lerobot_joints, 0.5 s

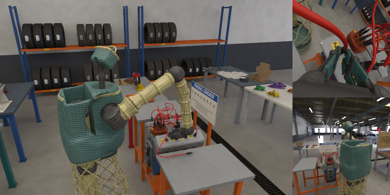R joints 122 0 -3 112 68 -59 162, 608 -70 120, -20 77 -61, 77 50 39, 15. Torso joints 834. Base. Camera -278 -1453 1128, 39 84 -37, 91 -42 -1
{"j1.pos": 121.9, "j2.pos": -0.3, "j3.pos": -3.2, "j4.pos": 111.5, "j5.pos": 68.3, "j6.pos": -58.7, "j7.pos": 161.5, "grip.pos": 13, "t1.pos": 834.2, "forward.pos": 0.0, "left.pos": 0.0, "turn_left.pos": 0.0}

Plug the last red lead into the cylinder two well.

{"j1.pos": 118.9, "j2.pos": -1.5, "j3.pos": -2.8, "j4.pos": 109.5, "j5.pos": 69.6, "j6.pos": -58.7, "j7.pos": 163.6, "grip.pos": 0, "t1.pos": 834.8, "forward.pos": 0.0, "left.pos": 0.0, "turn_left.pos": 0.0}
